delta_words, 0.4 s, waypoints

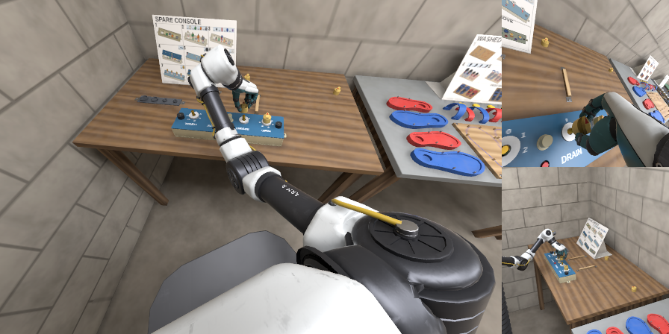R -14 425 574, 0 100 0, 71 0 70, 25, tips 15 26 124, 23 67 125, 6 67 125, -10 43 56, -22 42 51. Base. Head -25 52. Camera 554, 3 83 55, 100 -3 0

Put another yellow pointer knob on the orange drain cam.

R down 26 tipaway 0 close 15t503527491i498485495m500487495r500500500l501500500 B500500500 E501500
